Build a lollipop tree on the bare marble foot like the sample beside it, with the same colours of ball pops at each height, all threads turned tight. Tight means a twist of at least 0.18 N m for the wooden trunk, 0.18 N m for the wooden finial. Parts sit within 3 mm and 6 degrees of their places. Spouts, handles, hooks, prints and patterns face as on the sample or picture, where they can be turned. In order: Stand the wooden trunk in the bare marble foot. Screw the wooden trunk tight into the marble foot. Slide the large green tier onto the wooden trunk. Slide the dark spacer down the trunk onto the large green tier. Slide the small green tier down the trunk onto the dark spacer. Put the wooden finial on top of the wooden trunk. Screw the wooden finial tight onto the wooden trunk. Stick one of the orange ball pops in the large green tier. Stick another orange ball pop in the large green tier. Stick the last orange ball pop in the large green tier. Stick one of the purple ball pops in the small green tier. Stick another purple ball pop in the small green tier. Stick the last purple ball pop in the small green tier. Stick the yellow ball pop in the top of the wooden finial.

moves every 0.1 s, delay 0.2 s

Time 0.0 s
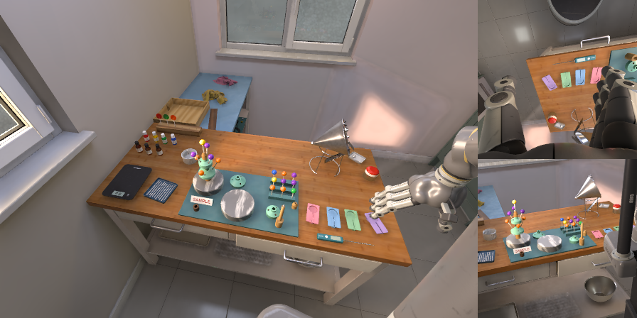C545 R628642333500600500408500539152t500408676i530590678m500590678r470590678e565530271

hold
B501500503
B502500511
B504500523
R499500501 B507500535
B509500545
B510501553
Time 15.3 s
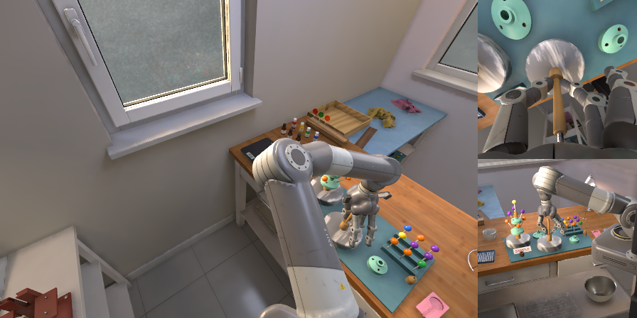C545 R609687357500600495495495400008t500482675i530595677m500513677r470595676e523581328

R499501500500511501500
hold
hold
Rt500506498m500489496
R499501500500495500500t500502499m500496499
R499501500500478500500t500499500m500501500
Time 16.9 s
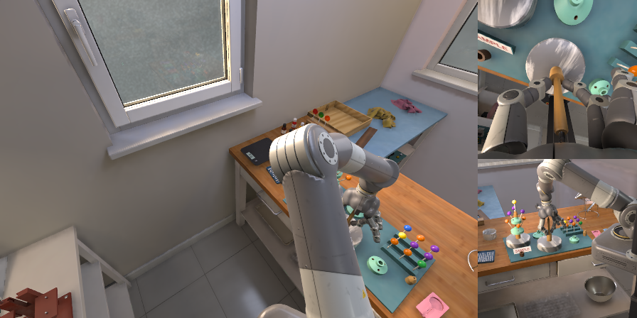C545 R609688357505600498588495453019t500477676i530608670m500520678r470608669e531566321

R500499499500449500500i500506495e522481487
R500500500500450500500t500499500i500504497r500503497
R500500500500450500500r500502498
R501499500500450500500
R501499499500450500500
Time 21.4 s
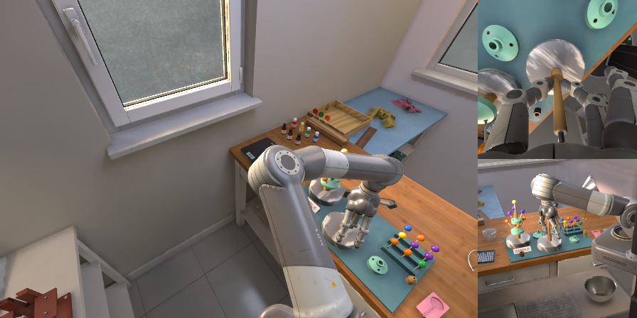C545 R609687357499600496460496409008t500482676i530595676m500514678r470595676e520589330

Rt500507497m500489496
R499500499500495500500t500502499m500496499
R499500499500477500500t500499500m500501500
R499501500499459500500t500498500m500502500
R499501500499451500500t500497500m500504500
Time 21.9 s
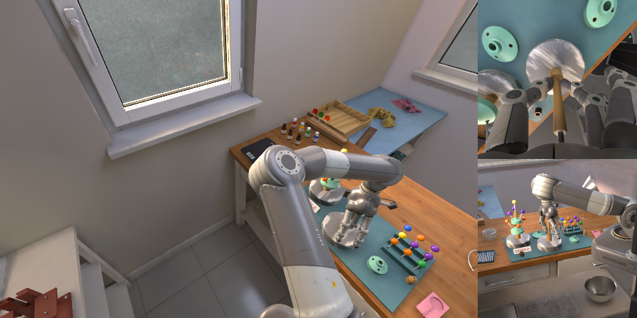C545 R609687357499600496465496407009t500481676i530595676m500514678r470595676e521588330

R500500499500449500500t500496500m500504500e508476491
R500499499500449500500m500504500
R500499499500450500500t500498500i500513493m500503500r500513493
R500500500500451500500i500519490m500502500r500517491
R500500500500451500500i500519489r500519489
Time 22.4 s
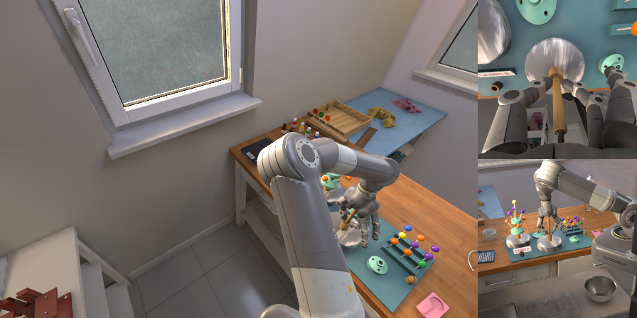C545 R609688356503600496555495416018t500477676i530595676m500519678r470595676e525576325

R499499500500450500500i500515489r500515490
R500499500500450500500i500510492e518478488
R500500500500451500500i500509492r500506495
R500500500500451500500i500507494r500505496
R501499499500451500500r500505496
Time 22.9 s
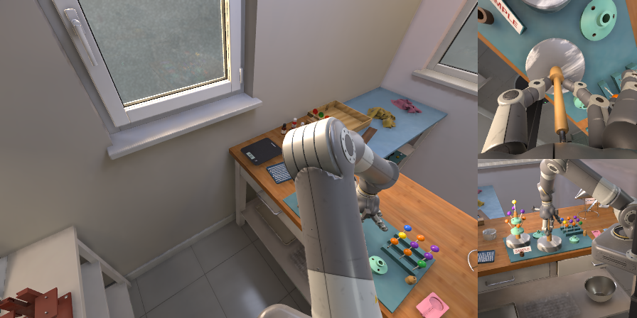C545 R609688357505600500600495497020t500477676i530619662m500520678r470618663e534562318

R501499499500451500500r500505496
R500500500500451500500r500504496
R500500500500451500500e523489488
R500500500500450500500r500502498
R500500500499450500500
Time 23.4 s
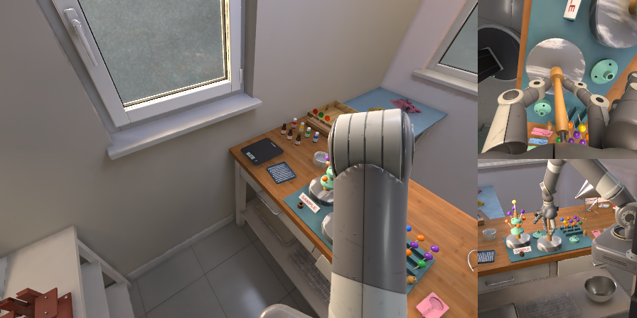C545 R609688357503600504559495580020t500477676i530624657m500520678r470623658e549552310

R501499500500451500500
R501500500500451500500
R500500499500451500500e520497492
R500500500500451501500t500505500m500495500
R500500500499451501500
